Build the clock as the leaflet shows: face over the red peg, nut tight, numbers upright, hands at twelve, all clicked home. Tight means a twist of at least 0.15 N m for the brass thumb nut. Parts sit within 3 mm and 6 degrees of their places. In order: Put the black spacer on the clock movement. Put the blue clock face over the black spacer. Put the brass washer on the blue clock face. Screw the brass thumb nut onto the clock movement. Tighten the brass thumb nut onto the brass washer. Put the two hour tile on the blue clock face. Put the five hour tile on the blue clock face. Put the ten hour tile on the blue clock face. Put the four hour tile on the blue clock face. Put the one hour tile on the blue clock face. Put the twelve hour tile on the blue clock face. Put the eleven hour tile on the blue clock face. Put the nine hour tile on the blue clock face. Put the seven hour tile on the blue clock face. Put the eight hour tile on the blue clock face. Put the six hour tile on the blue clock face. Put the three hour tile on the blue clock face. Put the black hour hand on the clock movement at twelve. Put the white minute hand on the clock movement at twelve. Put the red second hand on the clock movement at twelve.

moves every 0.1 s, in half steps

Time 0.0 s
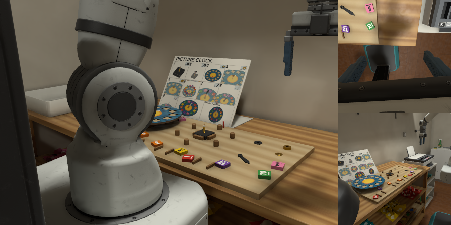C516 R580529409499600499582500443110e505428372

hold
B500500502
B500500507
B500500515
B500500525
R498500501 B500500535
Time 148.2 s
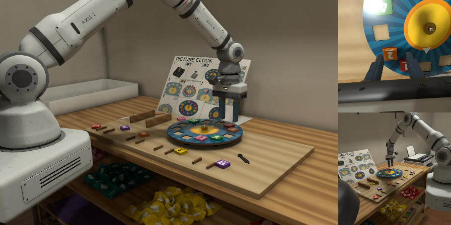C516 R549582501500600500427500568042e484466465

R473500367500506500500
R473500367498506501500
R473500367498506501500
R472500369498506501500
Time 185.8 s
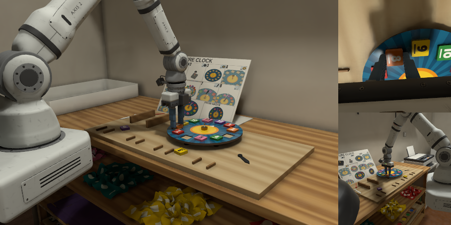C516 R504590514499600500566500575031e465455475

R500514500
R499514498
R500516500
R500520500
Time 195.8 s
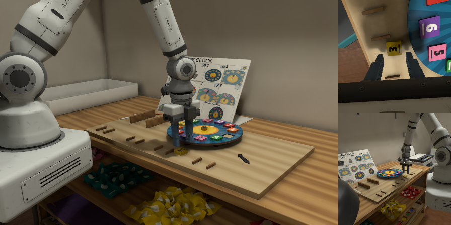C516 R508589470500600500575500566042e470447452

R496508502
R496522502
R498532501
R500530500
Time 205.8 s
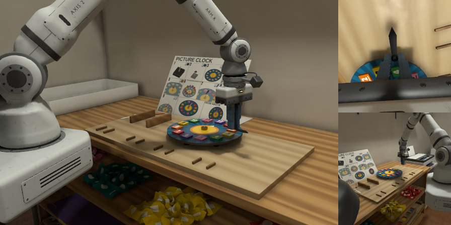C516 R547578473500600500426500433013e481456450

R464500568500408500500
R464502568500408500500
R465500569500408500500
R466498567500408500500
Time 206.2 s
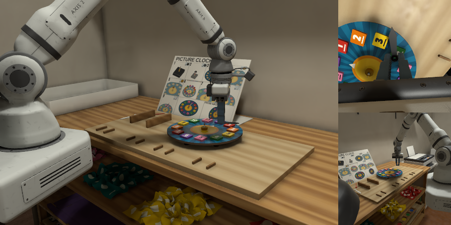C516 R540578488500600500484500401013e478455457

R466500567500408500500
R466500567500410500500
R468500563500416500500
R471502555500426500500
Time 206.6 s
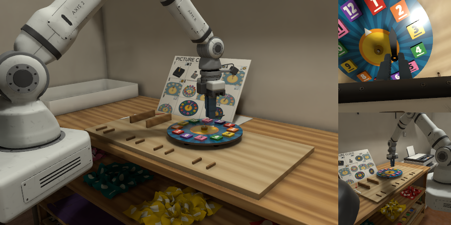C516 R533578502500600500547500412013e474455464

R476510543500440500500
R483520532500456500500
R492524518500474500500
R498522508500490500500
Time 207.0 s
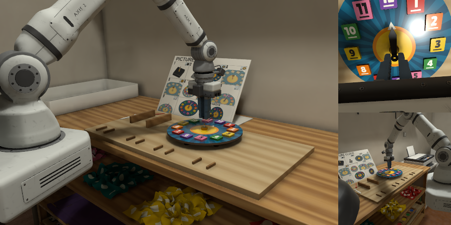C516 R529581509500600500574500433013e473458469

hold
R500504500
R500500500500500500500
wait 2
R500500500500498500500
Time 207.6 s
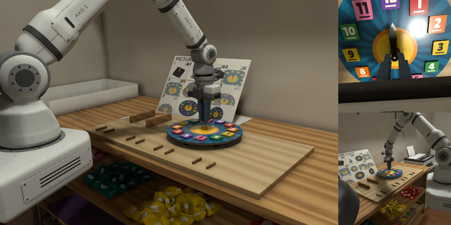C516 R529583509500600500575500434013e474459470

R502504499
R502508499
R502510499
R500510500
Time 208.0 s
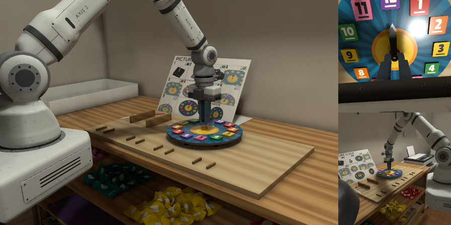C516 R529584509500600500575500434013e475460470

R499510498
R499510498
R500510500
R500510500
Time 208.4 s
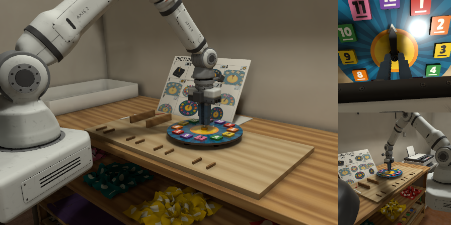C516 R529587509500600500575500434013e476461471

R500510500
R500506500
R500502500
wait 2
R500502500
R500506500
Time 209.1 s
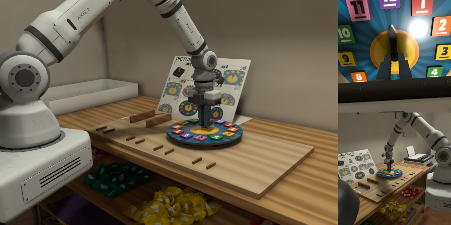C516 R529588509500600500575500434013e476462471

R500510500
R500514500
R500518500
R500522500
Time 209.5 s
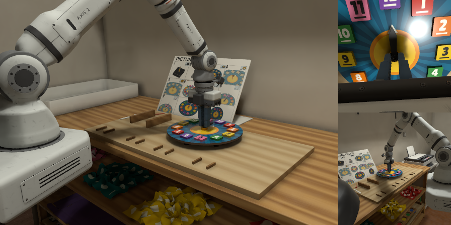C516 R529589509500600500575500434013e476462471

R500522500
hold
hold
R499510498
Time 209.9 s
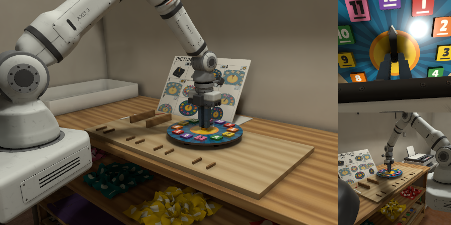C516 R529589509500600500575500434013e477462471

R499502498500500500511
hold
R499500498
hold
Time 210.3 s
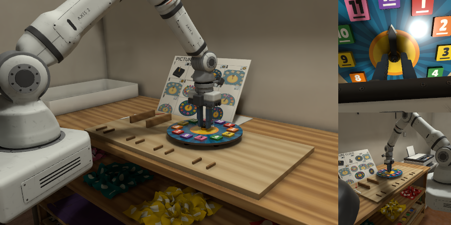C516 R529589509500600500575500434024e476462471

hold
hold
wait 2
R500478500
R496454502500498500500
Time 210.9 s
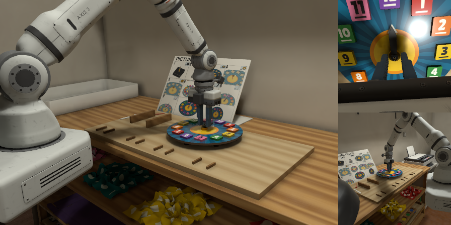C516 R529586509500600500576500434024e476461471

R486428512500484500500
R471422527500466500500
R450446550500440500500
R431480570498418501500
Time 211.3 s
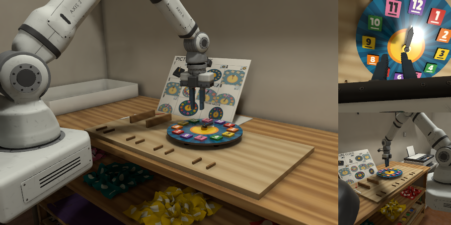C516 R521573516500600500593500462024e468453470

R422500579498408501500
R422502579500406500500
R421500577500406500500
R421498577500404500500
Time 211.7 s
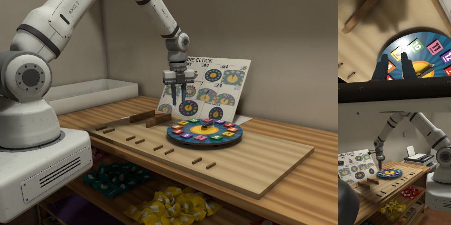C516 R505574533500600500595500530024e460454478

R421500577500404500500
R421500577500406500500
R421500577500406500500
R422500579500406500500
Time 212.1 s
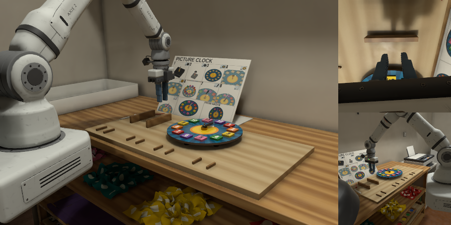C516 R488574550500600499554500584024e451455487

R422500579500406500500
R421498577501406502500
R421498577501406502500
R421500577502406499500
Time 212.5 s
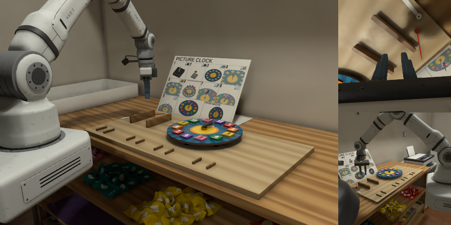C516 R472574566500600499487501599024e443460495

R422502579502406499500
R427508574500410500500
R446536555501432502500
R467568532501460502500
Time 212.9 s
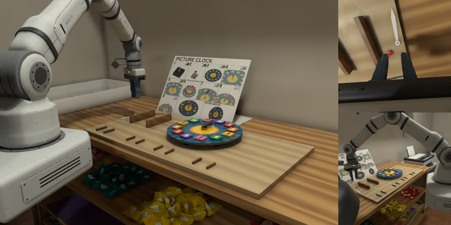C516 R458579580500600500436500577024e436467504

R487576514500482500500
R496566505
R500546500
R502528499503502501500
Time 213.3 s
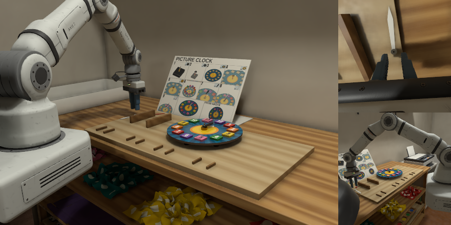C516 R457591581500600499432501574024e437476509

R502512499
R499504498
hold
hold
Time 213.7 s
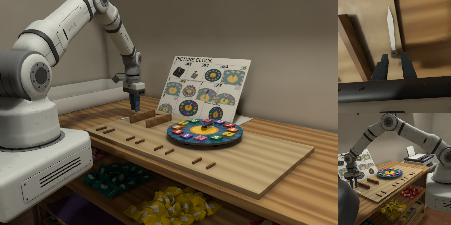C516 R457592581500600500433500574024e437476510

R501514497500498500500
R501526497
R501526497500498500500
R500516500500498500500
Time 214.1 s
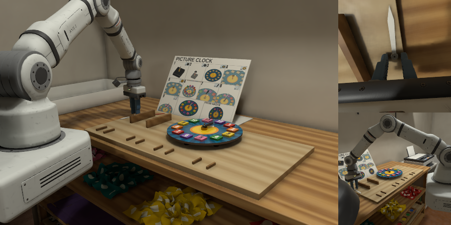C516 R457597581500600500432500573024e437478511

R499508498
hold
hold
R500500500500500500482
hold
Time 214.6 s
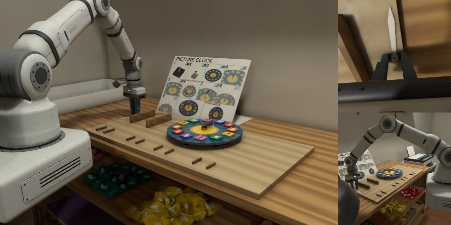C516 R457598580500600500431500573023e437479511

hold
hold
hold
hold
R499476498
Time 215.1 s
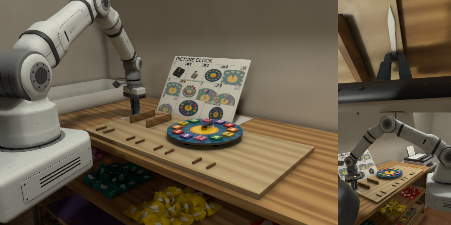C516 R457598580500600500431500573013e437479511

R501446497
R503412496500504500500
R511396487500514500500
R538420461500546500500
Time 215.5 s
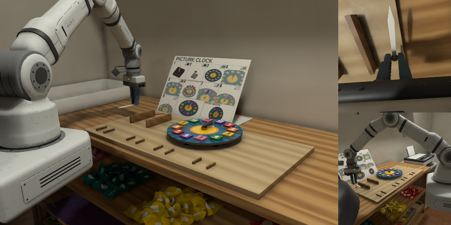C516 R458582579500600500435500576013e436469505

R565460435500578500500
R580490422498594501500
R581498419498598501500
R580500417500598500500
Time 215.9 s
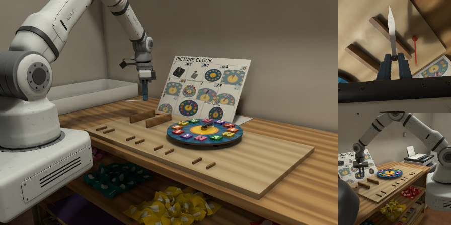C516 R473577564500600500492500600013e444461496

R583498418500598500500
R583500418500600500500
R581500419498600501500
R581500419498598501500
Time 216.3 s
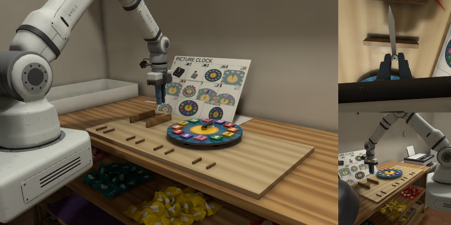C516 R490577547500600500561500579013e452456487

R581498419500598500500
R581500419500598500500
R581500419500598500500
R581500419498600501500
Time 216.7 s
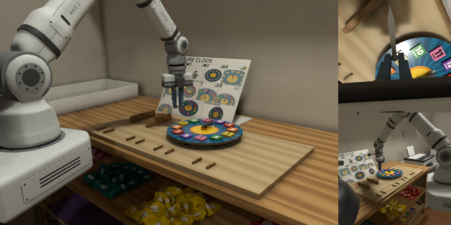C516 R508577530500600501598500519013e461455478

R579500420498598501500
R575500425499592498500
R567502431499584498500
R554512445500566500500
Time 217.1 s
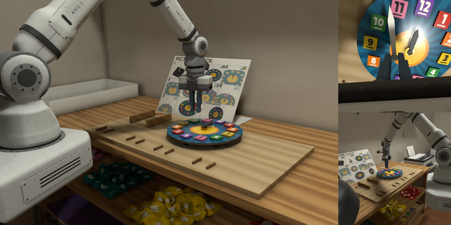C516 R523577514500600500588500453013e469455470

R541526462500548500500
R521530480500526500500
R508526493500510500500
R501514497
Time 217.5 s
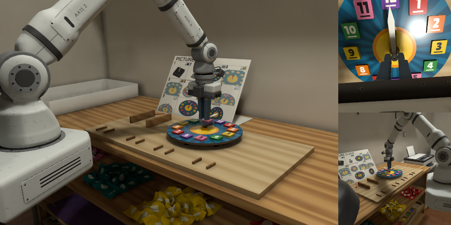C516 R529582509500600500575500434013e474458469

hold
hold
hold
R499502503
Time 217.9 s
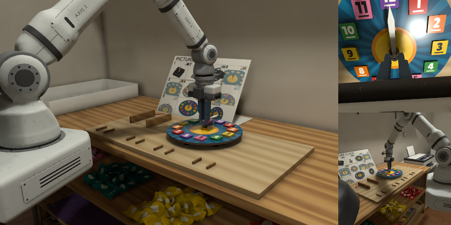C516 R529583508500600500575500434013e474459469

R499504503
R499508503500502500500
R500508500
R500510500
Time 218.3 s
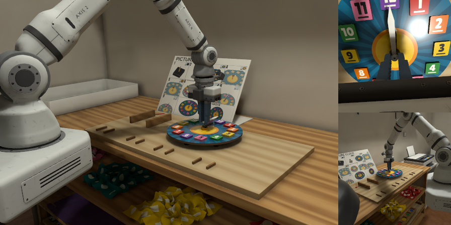C516 R529585509500600500575500434013e475459470

R500510500
R500510500
R500508500
hold
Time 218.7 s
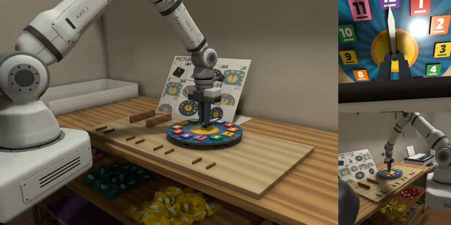C516 R529586509500600500575500434013e475460470

R500506500
hold
hold
R500502500
R500506500
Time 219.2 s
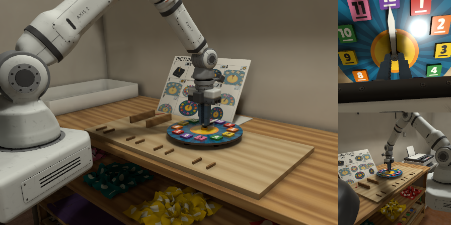C516 R529587509500600500575500434013e476461471

R500510500
R500514500
R500520500
R500524500
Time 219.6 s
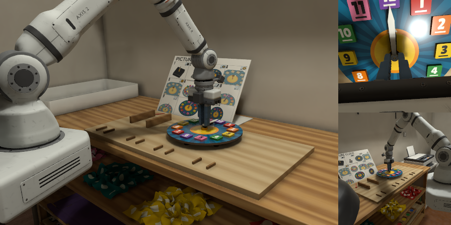C516 R529587509500600500575500434013e476461471

hold
hold
hold
R500510500
R500502500500500500511
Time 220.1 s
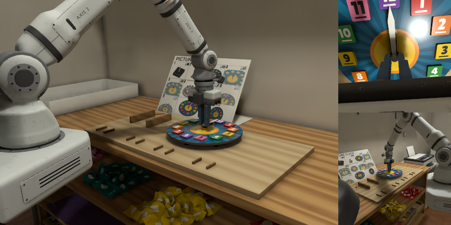C516 R529587509500600500575500434013e476461471

R500500500
hold
hold
hold
hold
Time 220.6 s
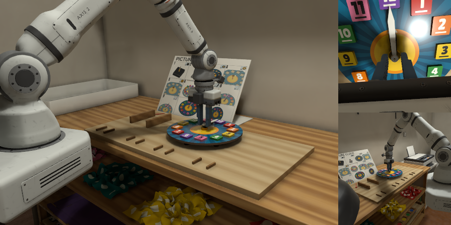C516 R529588509500600500575500434024e476461471

R500476500
R496452502
R479434520500504500500
R459434545498512501500
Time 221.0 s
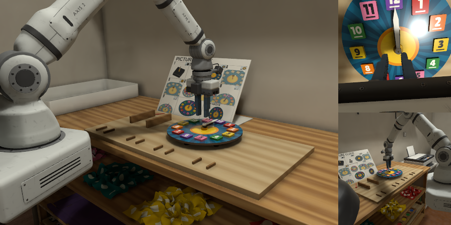C516 R526577512500600500573500432024e472457469

R436458574498518501500
R421484589500522500500
R414498597500524500500
R412500598501526502500
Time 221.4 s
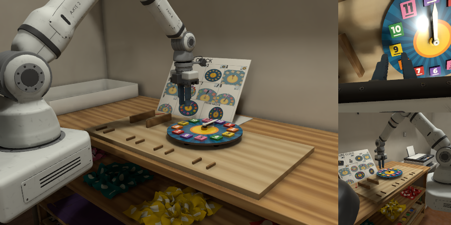C516 R510574531500600499561499421024e462454477

R412502598501524502500
R412500598501524502500
R412500598503524501500
R412500598503526501500
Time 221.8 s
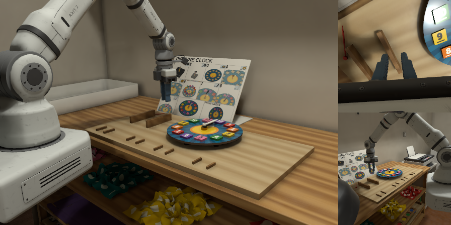C516 R491574551500600500546500411024e453457487

R414500597500526500500
R414500597500524500500
R412500598501524502500
R417504593501524502500
